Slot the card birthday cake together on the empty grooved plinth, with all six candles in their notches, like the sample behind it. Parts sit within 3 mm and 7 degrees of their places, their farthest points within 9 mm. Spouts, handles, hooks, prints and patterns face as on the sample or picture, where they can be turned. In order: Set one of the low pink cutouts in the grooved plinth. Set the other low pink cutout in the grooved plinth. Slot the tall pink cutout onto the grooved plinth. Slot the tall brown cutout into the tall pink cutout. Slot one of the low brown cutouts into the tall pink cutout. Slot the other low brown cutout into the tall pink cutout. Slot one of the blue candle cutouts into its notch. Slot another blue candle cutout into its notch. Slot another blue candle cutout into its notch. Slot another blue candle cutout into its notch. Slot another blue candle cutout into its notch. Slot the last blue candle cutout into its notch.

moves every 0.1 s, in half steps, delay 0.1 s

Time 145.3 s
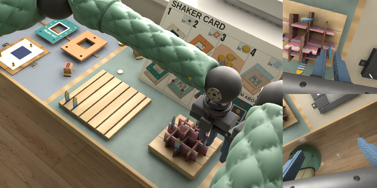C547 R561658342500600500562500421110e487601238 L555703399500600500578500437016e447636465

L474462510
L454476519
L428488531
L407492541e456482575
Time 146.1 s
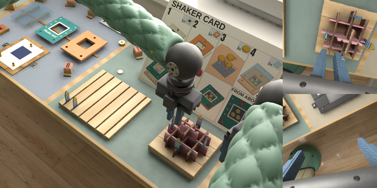C547 R560658342500600500562500421110e487601238 L533696409501600500578499437016e432626490

L398498543
L396498545e440492564
L398498543e438492560
L396498545e435498561
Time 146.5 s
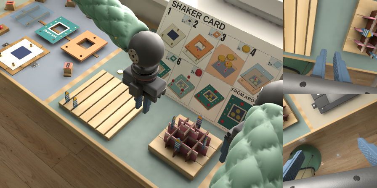C547 R560658342500600500562500421110e487602238 L508696420501600500578499437016e417623506

L398498543e437502555
L396500545e432502555
L396510545e431508552
L401520543e430512551
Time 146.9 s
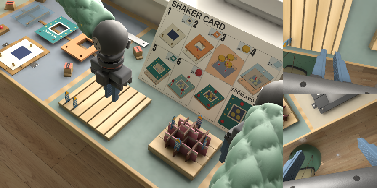C547 R560658342500600500562500421110e487602238 L486696429500600500578500437016e400621520

L406528539499498502500
L416534537
L432532530
L451524519502500501500
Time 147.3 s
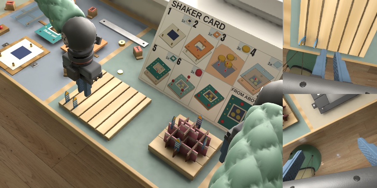C547 R560658342500600500562500421110e487602238 L466702438500600499578499438016e383624532

L470514512
L485506506
hold
L497498500
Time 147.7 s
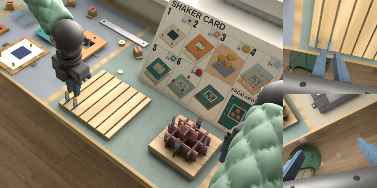C547 R561658342500600500562500421110e487602238 L459706441500600500578500437016e378626535

hold
hold
L497504500
L497512500
L497522500e511512499
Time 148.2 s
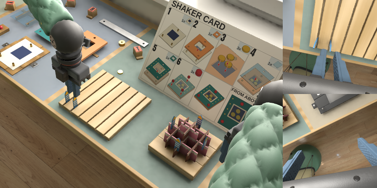C547 R560658342500600500562500421110e487602238 L459707441500600500578500438016e378627535

L497528500e510514500
L497526500
L497522500
L498512499
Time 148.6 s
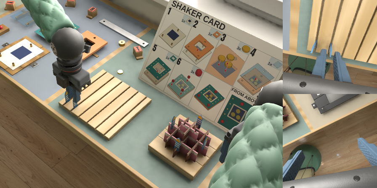C547 R561658342500600500562500421110e487602238 L459713441499600500578501438016e379629535

hold
L497500500
L497498500498500499484
hold
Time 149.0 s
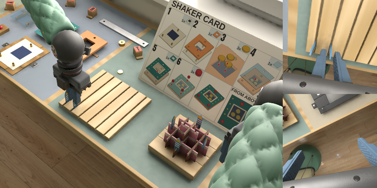C547 R561658342500600500562500421110e487602238 L459715441500600500578500438016e380630535

L497496500500500500500
hold
hold
hold
L497492500
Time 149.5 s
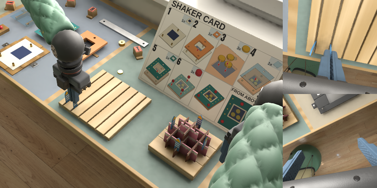C547 R561658342500600500562500421110e487602238 L459715441500600500578500438003e380630535

L497482500
L497460500
L499440502e495472493
L500426500e494464492
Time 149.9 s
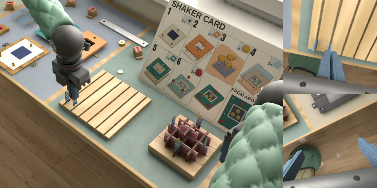C547 R561658342500600500562500421110e487602238 L459709441500600500578500438003e379628535

L503420497e496466492
L519420492e511466483
L540428486
L566446476
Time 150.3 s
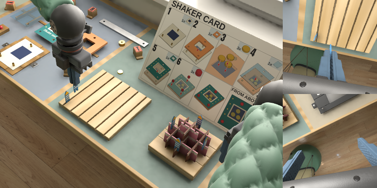C547 R560658342500600500562500421110e487602238 L461694440500600500578500438003e377619533

L583464467
L592484464e585498450
L594494463e588504446
L593498465e584510447
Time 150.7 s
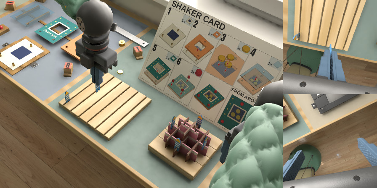C547 R561659342500600500562500421110e487602238 L481686433499600500578501438003e391616524

L593498465500502497500e582512443
L595496466
L595498466
L593498465
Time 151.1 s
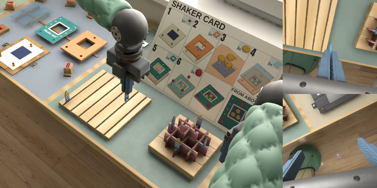C547 R560658342500600500562500421110e487602238 L499686426499600500578500437003e408617512

L593498465
L592496467e574518426
L591498468e570518423
L585498469
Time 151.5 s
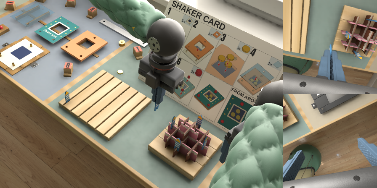C547 R561658342500600500562500421110e487602238 L523686417499600499578500437003e423620498

L574498473
L555498480
L539496488
L521496494
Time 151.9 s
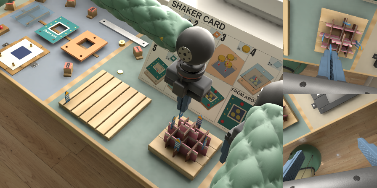C547 R561658342500600500562500421110e487601238 L539686411499600500578500437003e433623485

L507496498
L501496498
hold
L497498500
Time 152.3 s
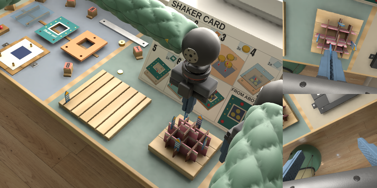C547 R560658342500600500562500421110e487601238 L541686411500600500578500437003e435624482

hold
hold
hold
L497508500
L497520500
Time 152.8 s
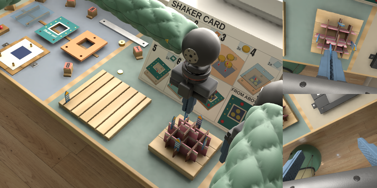C547 R561658342500600500562500421110e487601238 L541686411500600500578500437003e435624482

L497530500500502500500
L497530500
L496526499
L496518499
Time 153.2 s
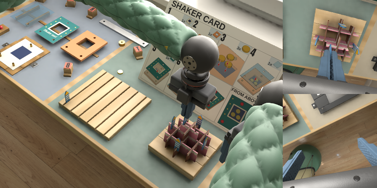C547 R561658342500600500562500421110e487601238 L541693411500600500577500436003e436627483

L497514500
L497512500
hold
hold
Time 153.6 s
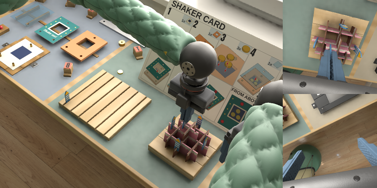C547 R560658342500600500562500421110e487601238 L541696411500600500577500436003e437629483

L497500500500500500513
L497498500
hold
hold
hold
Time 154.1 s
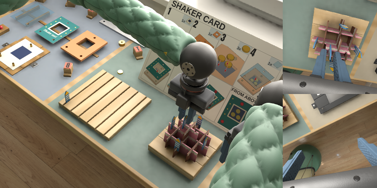C547 R561658342500600500562500421110e487601238 L541697411500600500577500436016e437629483

hold
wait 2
L497490500
L497482500
L497468500
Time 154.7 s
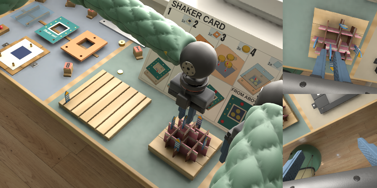C547 R561658342500600500562500421110e487601238 L541696411500600500577500436016e437629483

L493458502
L478462508e494484501
L459472516
L434484526
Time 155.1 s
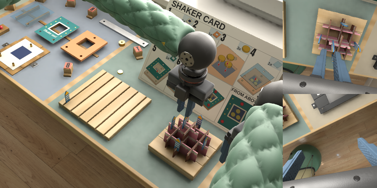C547 R561658342500600500562500421110e487601238 L539689411500600500577500436016e435625484

L415492534
L406496537
L403496537
L402498538499498502500e443492560
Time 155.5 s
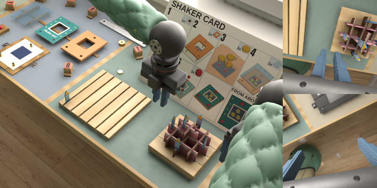C547 R560658342500600500562500421110e487601238 L520688419500600500577500436016e424621498

L402498538
L400496540
L402498538
L402504538
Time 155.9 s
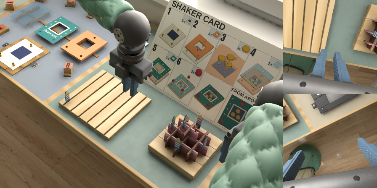C547 R560658342500600500562500421110e487602238 L499687428500600500578499437016e408618512

L404510538e437504549
L406522537
L408532536
L411542536502498501500
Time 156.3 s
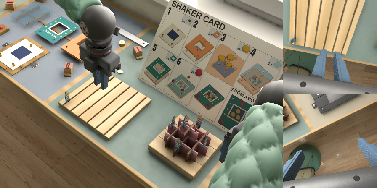C547 R560658342500600500562500421110e487602238 L478692436500600499578499437016e392618524

L412546534e440522542
L415544531
L422540529
L437534523
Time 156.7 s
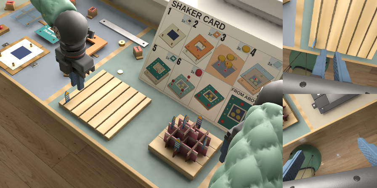C547 R560658342500600500562500421110e487602238 L460702443500600500578500438016e378622534

L456522516
L474512510
L488504505
hold
